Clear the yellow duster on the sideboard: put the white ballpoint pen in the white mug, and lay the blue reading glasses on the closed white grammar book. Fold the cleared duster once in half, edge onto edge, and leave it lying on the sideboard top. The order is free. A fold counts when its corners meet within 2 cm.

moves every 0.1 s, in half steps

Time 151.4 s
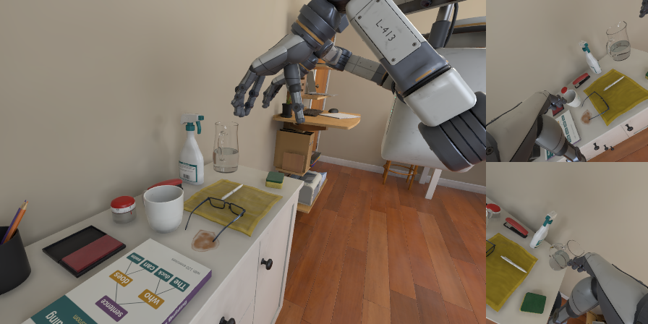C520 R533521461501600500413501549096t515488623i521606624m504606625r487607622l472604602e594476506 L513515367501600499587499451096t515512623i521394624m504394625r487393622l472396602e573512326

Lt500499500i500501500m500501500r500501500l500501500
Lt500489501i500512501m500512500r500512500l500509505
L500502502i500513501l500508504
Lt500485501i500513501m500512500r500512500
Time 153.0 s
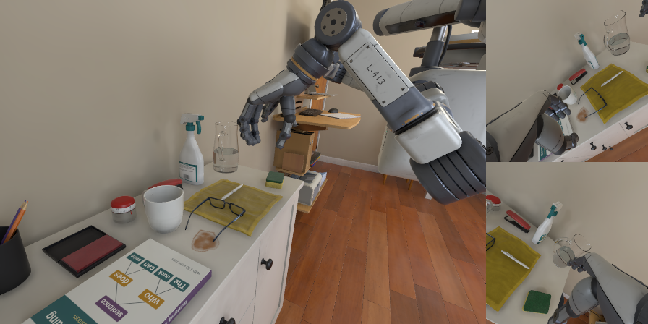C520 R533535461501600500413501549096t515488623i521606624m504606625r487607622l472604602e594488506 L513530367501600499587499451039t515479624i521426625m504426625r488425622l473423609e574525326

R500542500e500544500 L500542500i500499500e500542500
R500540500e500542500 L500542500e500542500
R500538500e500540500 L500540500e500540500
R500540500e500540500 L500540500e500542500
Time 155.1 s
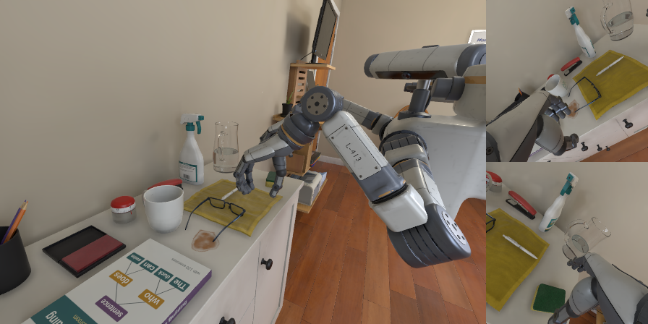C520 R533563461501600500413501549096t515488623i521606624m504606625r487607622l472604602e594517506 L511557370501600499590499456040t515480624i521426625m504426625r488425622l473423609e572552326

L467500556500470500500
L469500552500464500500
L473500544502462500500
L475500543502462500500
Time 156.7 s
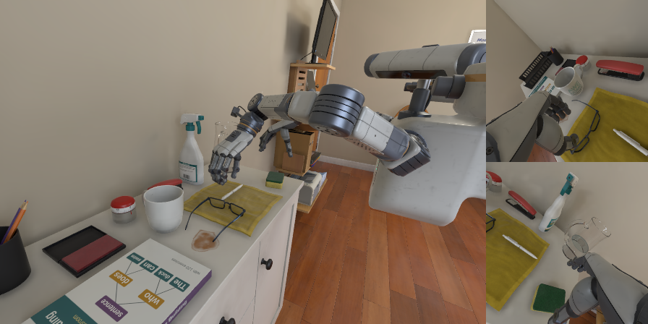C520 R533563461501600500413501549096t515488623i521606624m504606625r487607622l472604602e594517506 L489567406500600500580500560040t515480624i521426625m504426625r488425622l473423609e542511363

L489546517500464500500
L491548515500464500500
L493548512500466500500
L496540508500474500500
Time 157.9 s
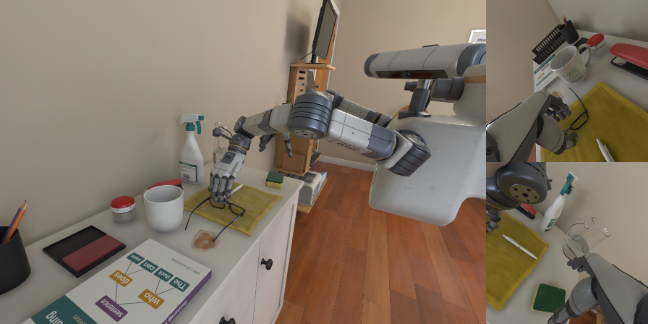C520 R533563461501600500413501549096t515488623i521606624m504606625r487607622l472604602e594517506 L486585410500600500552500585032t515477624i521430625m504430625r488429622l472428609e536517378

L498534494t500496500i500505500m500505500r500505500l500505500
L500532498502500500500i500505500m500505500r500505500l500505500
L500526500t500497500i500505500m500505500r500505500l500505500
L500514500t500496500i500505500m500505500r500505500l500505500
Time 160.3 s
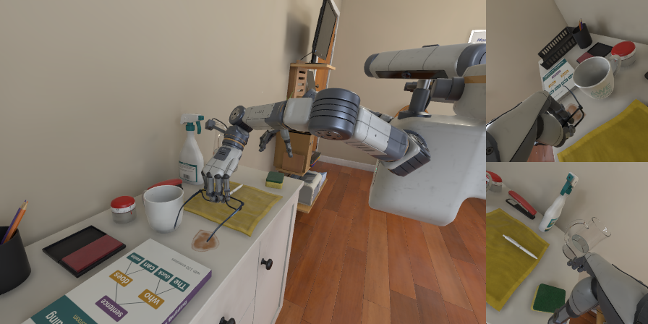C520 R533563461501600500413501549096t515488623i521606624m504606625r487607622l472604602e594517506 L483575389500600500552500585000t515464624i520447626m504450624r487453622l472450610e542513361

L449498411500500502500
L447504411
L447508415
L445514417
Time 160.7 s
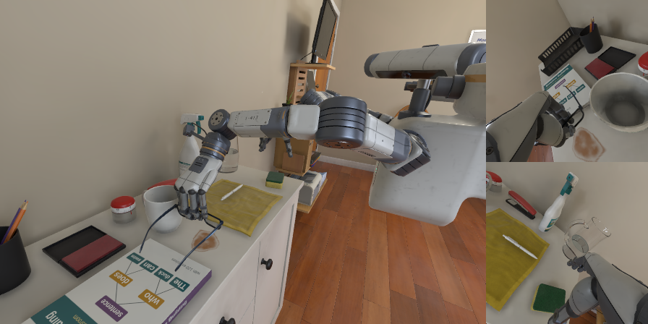C520 R533563461501600500413501549096t515488623i521606624m504606625r487607622l472604602e594517506 L471576367500600500552500585000t515464624i520447626m504450624r487453622l472450610e544516355

L442518424
L444524435
L455522455
L469516474
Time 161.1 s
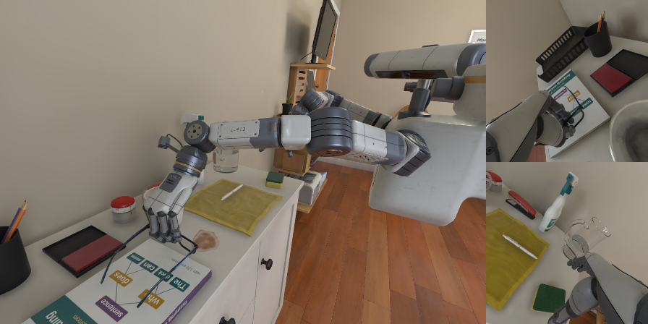C520 R533563461501600500413501549096t515488623i521606624m504606625r487607622l472604602e594517506 L460580354500600500552500585000t515464624i520447626m504450624r487453622l472450610e540521359

L485508489e489502519
L494504498e497496510
hold
hold
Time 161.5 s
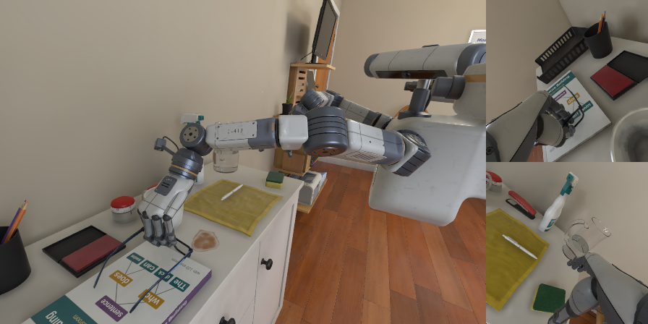C520 R533563461501600500413501549096t515488623i521606624m504606625r487607622l472604602e594517506 L459580353500600500552500585000t515464624i520447626m504450624r487453622l472450610e539522361

L500512498
L498524496t499488496i500510496l501501499
L498526496
L498522498
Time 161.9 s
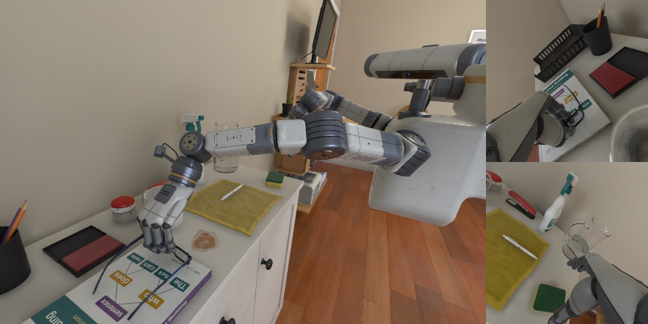C520 R533563461501600500413501549096t515488623i521606624m504606625r487607622l472604602e594517506 L458585353500600500552500585000t515464624i521448626m504450624r487453622l472451609e539523361

L500520500
L500518500e494502508
L500512500e495496510
Le498498504
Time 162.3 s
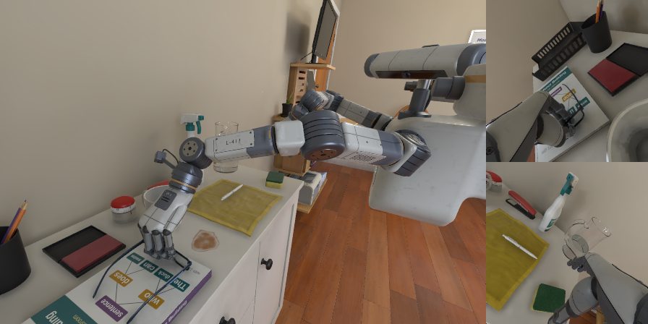C520 R533563461501600500413501549096t515488623i521606624m504606625r487607622l472604602e594517506 L458588353500600500552501585000t515464624i521448626m504450624r487453622l472451609e538524362

hold
hold
Lt500490497i499507497m500501500
Lt500497499i500502499m500501500
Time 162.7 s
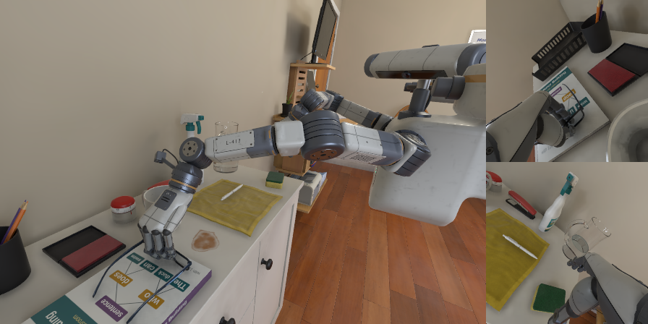C520 R533563461501600500413501549096t515488623i521606624m504606625r487607622l472604602e594517506 L458588353500600500552500585000t515464624i521448626m504450624r487453622l472451609e538524362

Lt500501500i500499500m500499500r500499500l500499500
Lt500503500i500497500m500496500r500496500l500496500
Lt500505500i500495500m500494500r500494500l501497500
Lt500514500i500483500m500485501r500482501l500480500
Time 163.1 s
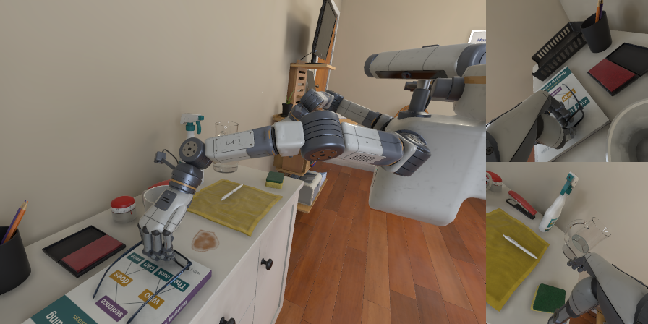C520 R533563461501600500413501549096t515488623i521606624m504606625r487607622l472604602e594517506 L458588353500600500552500585009t515468624i521444626m504445624r487448622l473447609e538524362

Lt500510500i500485500m500487501r500486500
Lt500504500i500490500m500489501l500486500
Lr500493499l500494500
Ll500498500
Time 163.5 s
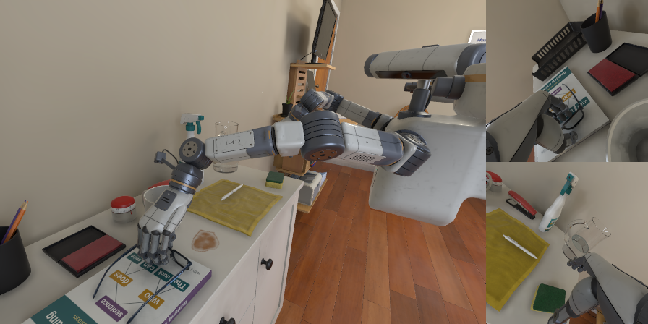C520 R533563461501600500413501549096t515488623i521606624m504606625r487607622l472604602e594517506 L458588353500600500552500585029t515476624i521431626m504433625r487435622l472430609e538524362

hold
Li500501499
L500496500
L500484500
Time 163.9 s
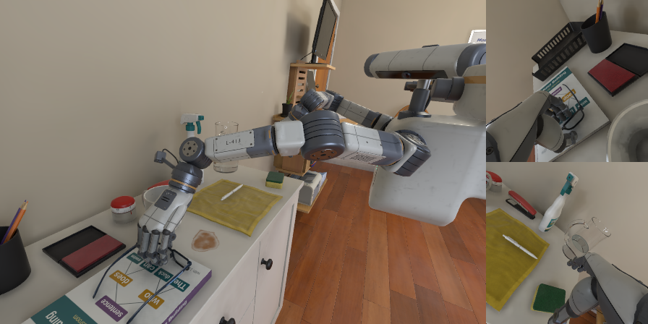C520 R533563461501600500413501549096t515488623i521606624m504606625r487607622l472604602e594517506 L458588353500600500552500585028t515475624i521432625m504432625r487431622l472429609e538524362

L500468500
L500450500
L500440500
L500448500500500498500
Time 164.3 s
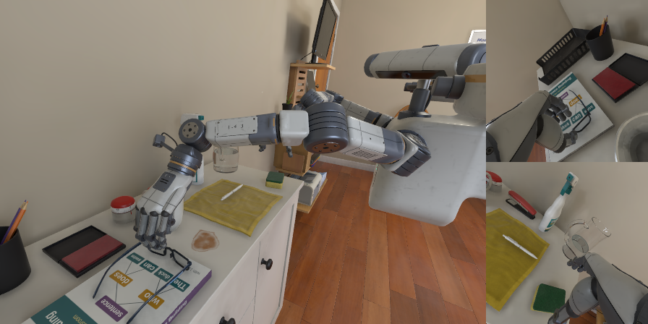C520 R533563461501600500413501549096t515488623i521606624m504606625r487607622l472604602e594517506 L458577353500600500552500585028t515475624i521432625m504432625r487431622l472429609e539520362

L498466500
L498484502
L500494500
hold
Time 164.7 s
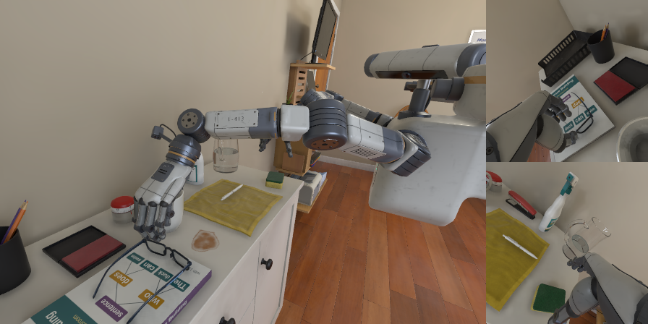C520 R533563461501600500413501549096t515488623i521606624m504606625r487607622l472604602e594517506 L458573353500600500552500585028t515475624i521432625m504432625r487431622l472429609e539519363

hold
Li500499501
Lt500504501i500494502m500503498r500501500
Lt500515502i498482503m501516486r501512493l501505499
Lt500528501i496474501m502525467r502526476l505523488
Lt501530499i495470497m502518461r502527455l507532469
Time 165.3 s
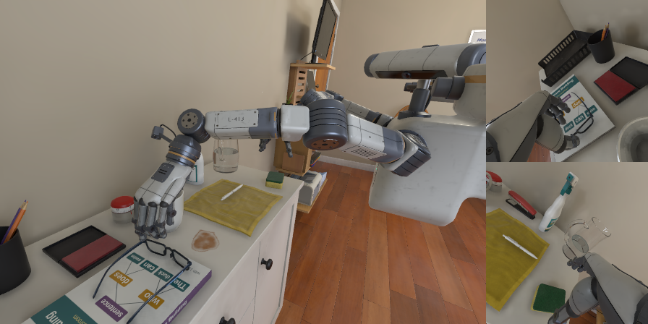C520 R533563461501600500413501549096t515488623i521606624m504606625r487607622l472604602e594517506 L458573353500600500552500585043t515489627i519414628m505449610r488445613l474437607e539519363

Lt500523496i496480495m501508466r502516457l505524458
Lt500512497m501502483l502510466
Lm500502493r500499488l500500481
Lm500500496r500499496
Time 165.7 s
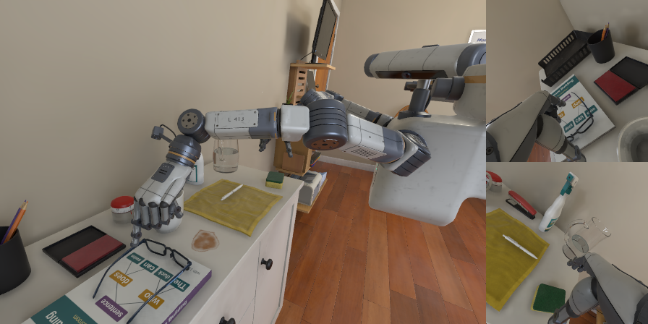C520 R533563461501600500413501549096t515488623i521606624m504606625r487607622l472604602e594517506 L458573353500600500552500585069t515511623i516398625m506457577r490461570l479462563e539519363

Lt500495501i500503500r500499496l500499496
L504488508500506500500t500488501i500511500
L507472520500512500500t500486501
L516458539500522502500t500489498
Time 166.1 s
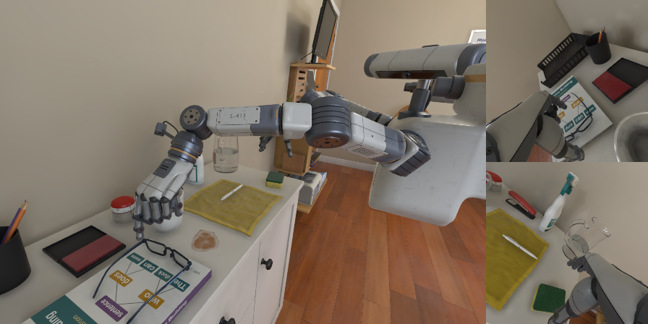C520 R533563461501600500413501549096t515488623i521606624m504606625r487607622l472604602e594517506 L459571354500600500555500584057t515504624i515407627m506457574r490460566l479461560e540517362

L523450557500530502500t500490492i500508488
L528454566500534500500t500488484i500512482
L530464572500538500500t501490485i501511484
L532476576500538500500t501489489i501509492
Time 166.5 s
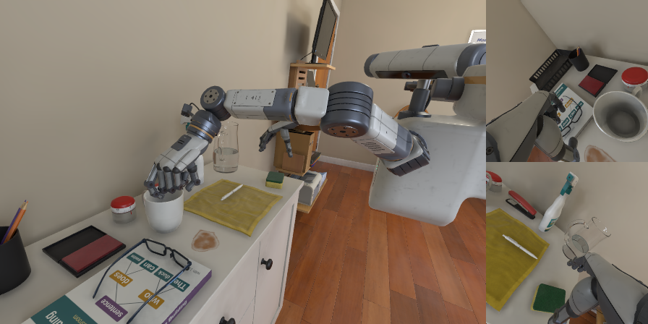C520 R533563461501600500413501549096t515488623i521606624m504606625r487607622l472604602e594517506 L465561369499600499575501566032t516486611i516422609m506457574r490460566l479461559e546510356

L531484578500538500500t501489495i501510498
L533492582500538500500t501490499i501505500
L535498586502538498500t500497500i500505500
L537498590502538498500i500503500
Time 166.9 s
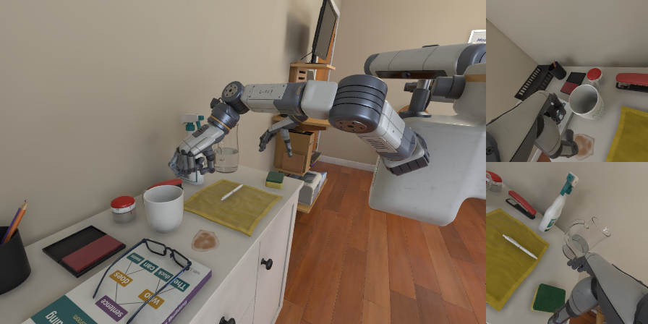C520 R533563461501600500413501549096t515488623i521606624m504606625r487607622l472604602e594517506 L472559387500600500591500542017t517475607i517430608m506457574r490460566l479461559e549507354

L537498592500538500500
L535504586500536500500t500498500i500501500
L533508584502538500500t500499499i500502499
L530518576502536500500t500498500i500501500
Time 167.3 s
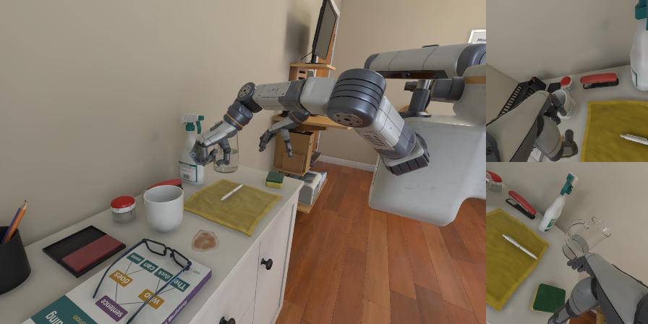C520 R533563461501600500413501549096t515488623i521606624m504606625r487607622l472604602e594517506 L479560404500600499598500518016t517476607i517432608m506457574r490460566l479461559e548505357

L528528570500536500500t500498499i500502499
L525540560500538500500t501499500i500499500
L521550551502538500500
L517562545502536500500
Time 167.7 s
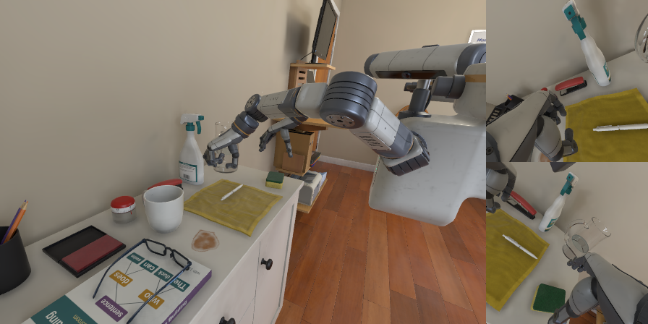C520 R533563461501600500413501549096t515488623i521606624m504606625r487607622l472604602e594517506 L485567419500600500599500489014t517474606i517433607m506457574r490460566l479461559e546507359

L514572537500536500500
L510580529500536500500
L509582521502534500500e482540501
L505568514502526500500e484536501
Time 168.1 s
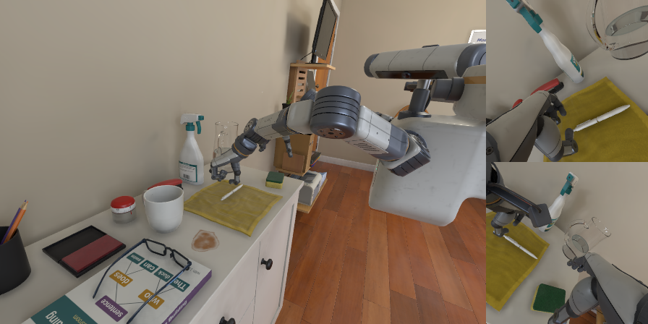C520 R533563461501600500413501549096t515488623i521606624m504606625r487607622l472604602e594517506 L488586427500600500591500459015t517474606i517432607m506457574r490460566l479461559e542514361

L503546510502518500500e490516507
L502524506500510502500
L500508502
L500502500500500500500
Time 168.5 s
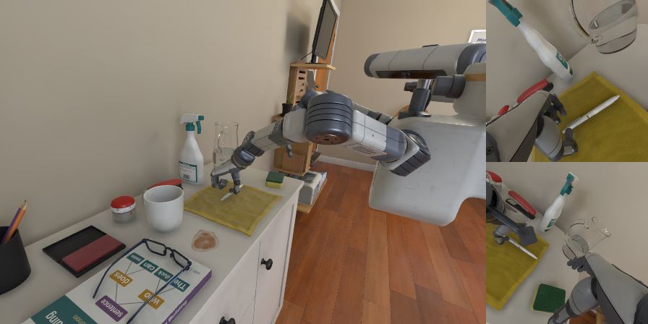C520 R533563461501600500413501549096t515488623i521606624m504606625r487607622l472604602e594517506 L488592429499600500587500452015t517474606i517432607m506457574r490460566l479461559e540516362

hold
hold
L498502498
L498508498500502500500
L498510498
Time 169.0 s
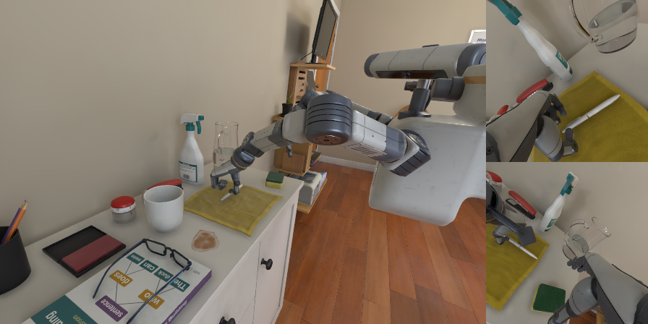C520 R533563461501600500413501549096t515488623i521606624m504606625r487607622l472604602e594517506 L488593428500600500587500451015t517474606i517432607m506457574r490460566l479461559e540516362

L496510498500502500500
L496510498500502498500
L498512498500502498500
L500512498
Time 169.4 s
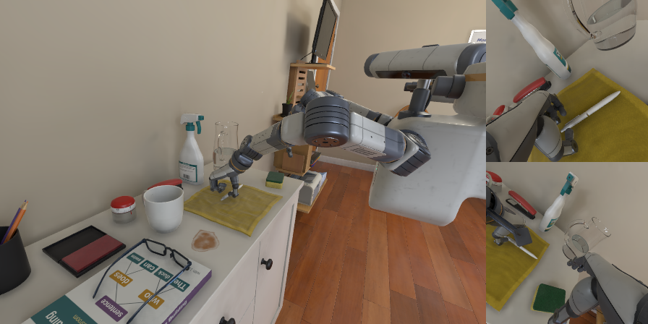C520 R533563461501600500413501549096t515488623i521606624m504606625r487607622l472604602e594517506 L488595428501600500586499450015t517474606i517432607m506457574r490460566l479461559e540517362

L500510500e500496506
L500510500e499492510
L500510500e499492510
L500510500
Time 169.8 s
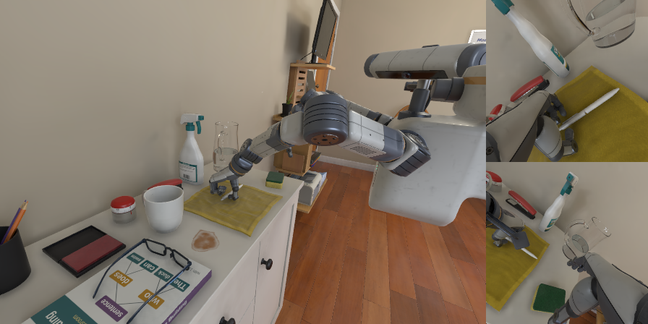C520 R533563461501600500413501549096t515488623i521606624m504606625r487607622l472604602e594517506 L488598428501600500586499449015t517474606i517432607m506457574r490460566l479461559e540516364

L500510500
L500510500
L500510500
L500500500
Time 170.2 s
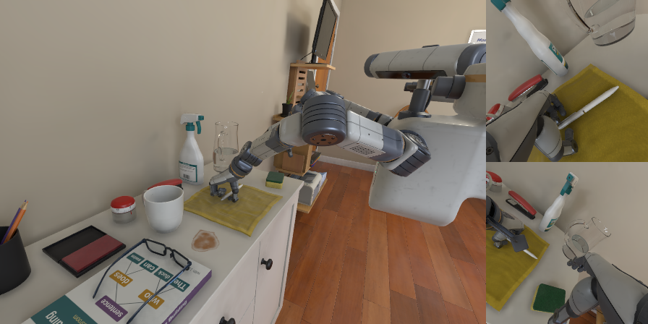C520 R533563461501600500413501549096t515488623i521606624m504606625r487607622l472604602e594517506 L488599428500600500586500449015t517474606i517432607m506457574r490460566l479461559e539517365

L500498500i500500501
Lt500500501
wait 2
Lt499499500
hold
L500498500
L500496500
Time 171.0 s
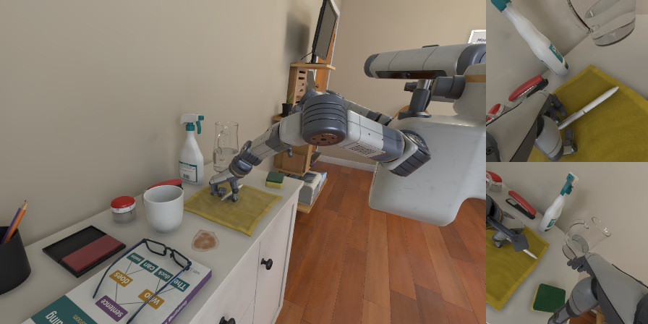C520 R533563461501600500413501549096t515488623i521606624m504606625r487607622l472604602e594517506 L488599428501600500586499450014t517473607i517432608m506457574r490460566l479461559e539517365

hold
Lt501500500
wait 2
Lt500495500i500505500
hold
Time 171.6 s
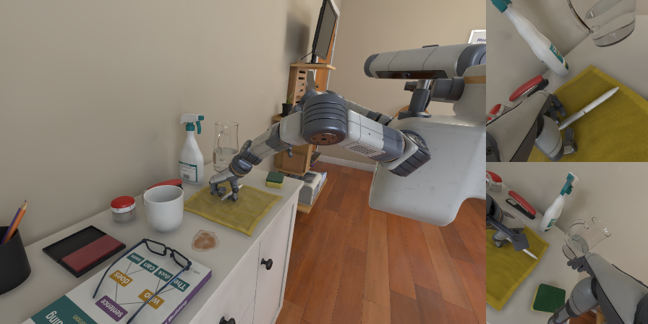C520 R533563461501600500413501549096t515488623i521606624m504606625r487607622l472604602e594517506 L488599428501600500586499450013t517472607i517433608m506457574r490460566l479461559e539516365

Li500505500
Li501505500
Li501505500
Lt500503500i501505500
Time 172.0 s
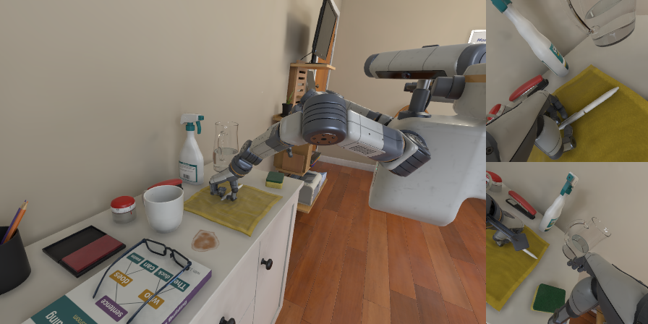C520 R533563461501600500413501549096t515488623i521606624m504606625r487607622l472604602e594517506 L488599428501600500586499450005t517468607i518439608m506457574r490460566l479461559e539516365

Lt500504500i500506500
Li500505500
Li500506500
Li501506499
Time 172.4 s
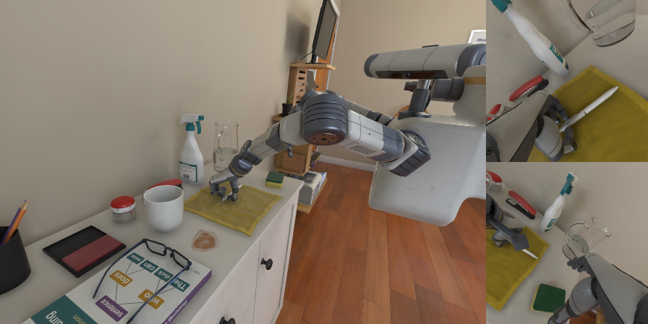C520 R533563461501600500413501549096t515488623i521606624m504606625r487607622l472604602e594517506 L488599428501600500586500450006t517472607i519445609m506457574r490460566l479461559e539516365

Li501506499
Lt500497499i500502498
Lt501493498i501504497m500500498r500500498l500500499
Lt501490496i502507495m500500497r500500497l501500497
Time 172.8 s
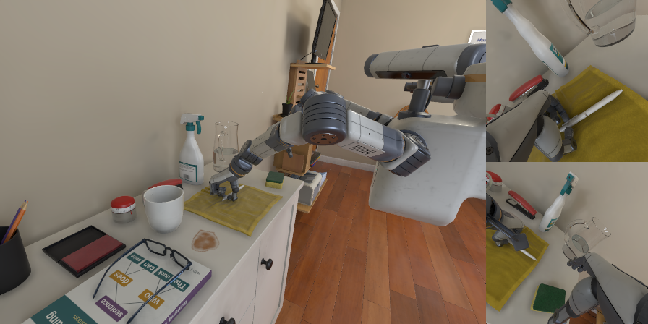C520 R533563461501600500413501549096t515488623i521606624m504606625r487607622l472604602e594517506 L488599428501600500586499450003t517470607i519447608m506457574r490460565l479461559e539516365

Li502508495m500500497
Lt501492496i501510494m500500497r500500497l501499497
Lm500500497r500500497
Lm500500497l500500498
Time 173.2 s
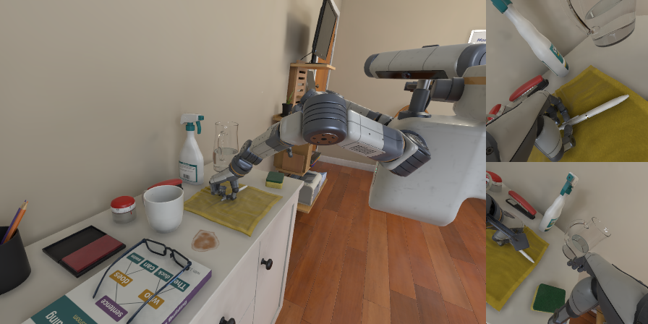C520 R533563461501600500413501549096t515488623i521606624m504606625r487607622l472604602e594517506 L488598428500600500586500450000t517467607i519447608m506457569r490460562l479460556e539516365

Lm500500497r500500497l500500498
hold
Lm500500497r500499497l500499498
hold
hold
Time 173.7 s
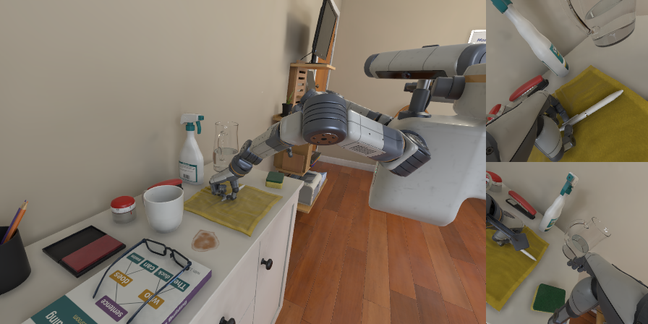C520 R533563461501600500413501549096t515488623i521606624m504606625r487607622l472604602e594517506 L488598428501600500586500449000t518467607i519447608m506457565r490459558l478459553e539516365

L500484500m500499498r500499499l500499498
L500468498
L500462498
L500468500m500499499r499499499
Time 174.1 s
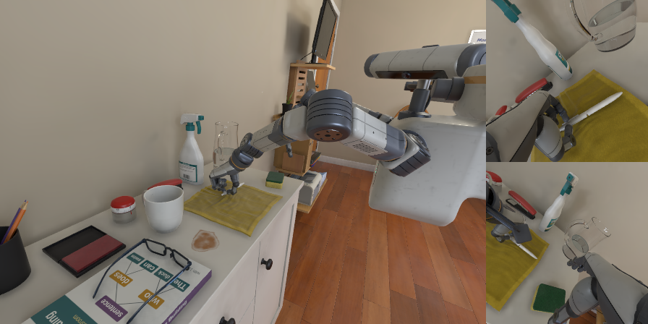C520 R533563461501600500413501549096t515488623i521606624m504606625r487607622l472604602e594517506 L488593427501600500586500450001t518467608i519447608m506456563r490459557l478458551e541514363

L500480502
L500492500
hold
hold
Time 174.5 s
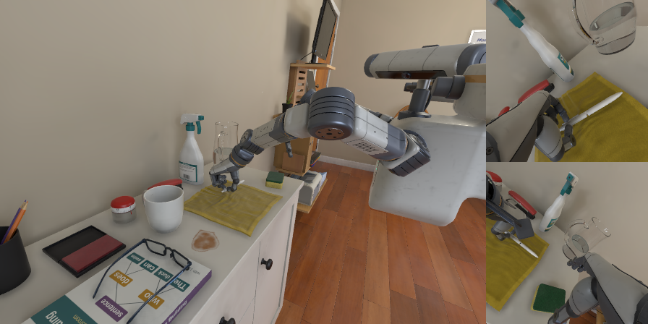C520 R533563461501600500413501549096t515488623i521606624m504606625r487607622l472604602e594517506 L488590427500600500586500450001t518467608i519447608m506455563r490458556l478458551e541513363

L498482498496500504500
L496458496490500507500
L494430496481502511500
L492412492473500514500
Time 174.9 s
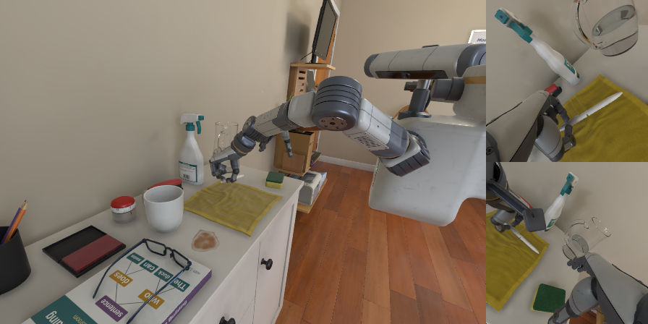C520 R533563461501600500413501549096t515488623i521606624m504606625r487607622l472604602e594517506 L486579426494599490586500449001t518467608i519447608m506455563r490458556l478458551e543509363

L487404485469500516500e519458515
L483404481469500518500e513472511
L479414475469498518500e508484508
L474418470467498520500e501492510
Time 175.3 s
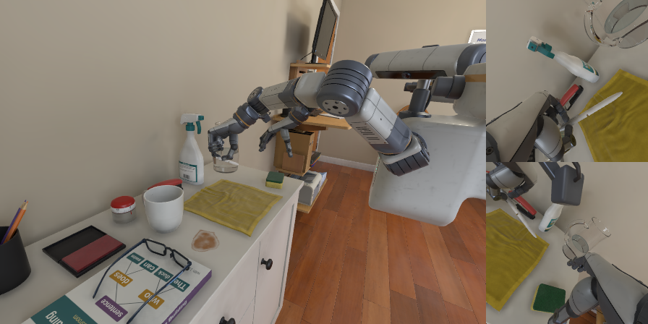C520 R533563461501600500413501549096t515488623i521606624m504606625r487607622l472604602e594517506 L482561421482594469587500450001t518467608i519447608m506455563r490458556l478458551e547502366

L464428462467500518500e502494508
L457436453467500518500e500498506
L449444443467500520500e496504500
L442456434467498520500e498504498
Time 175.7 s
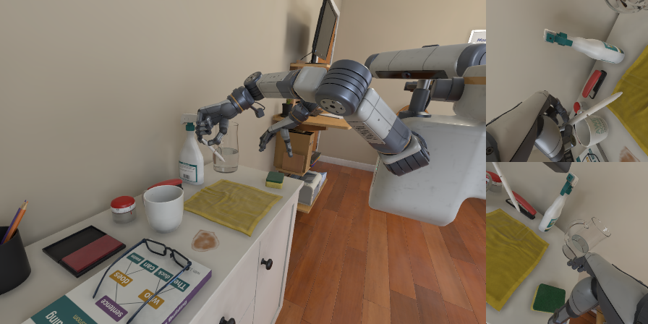C520 R533563461501600500413501549096t515488623i521606624m504606625r487607622l472604602e594517506 L471544409469577445587500450001t518467608i519447608m506455563r490458556l478458551e546501367

L436472426469498518500
L432482424469500518500
L431488420469500518500
L431490420469500518500
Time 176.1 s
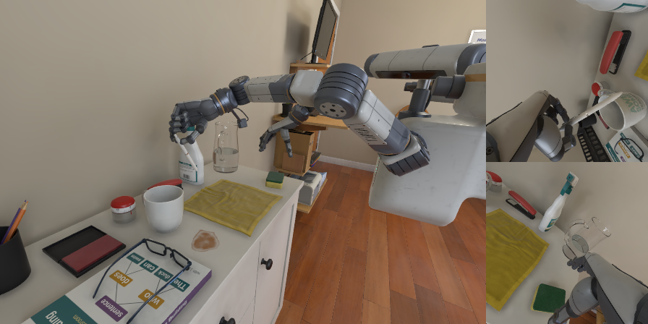C520 R533563461501600500413501549096t515488623i521606624m504606625r487607622l472604602e594517506 L456539391460558429587499451001t518467608i519447608m506455563r490458556l478458551e545503367

L436496426471500518500
L442502432473500516500
L455510449481500513500
L472516470487500509500
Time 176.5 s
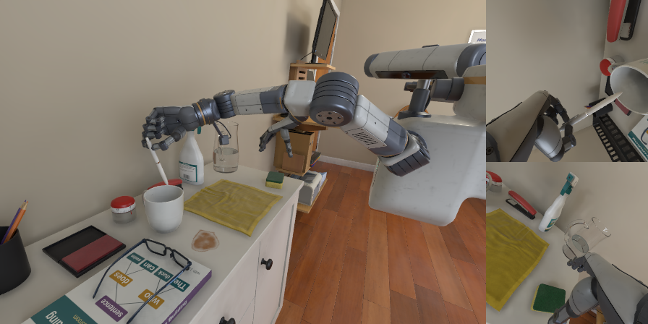C520 R533563461501600500413501549096t515488623i521606624m504606625r487607622l472604602e594517506 L445539377455540420587500451001t518467608i519447608m506455563r490458556l478458551e543507367

L485512485
hold
hold
hold
L501504514
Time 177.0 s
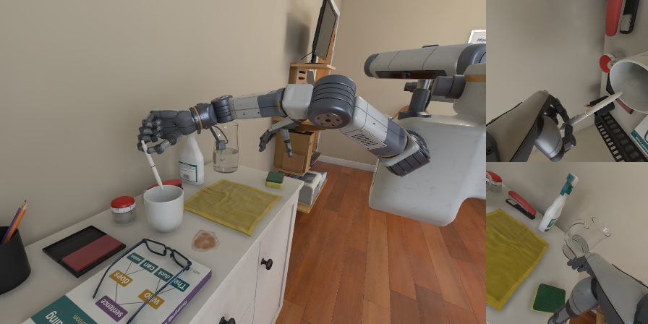C520 R533563461501600500413501549096t515488623i521606624m504606625r487607622l472604602e594517506 L444540376455538419587500451001t518467608i519447608m506455563r490458556l478458551e542508367

L501516524500498500500
L503548522
L503578510
L504584504
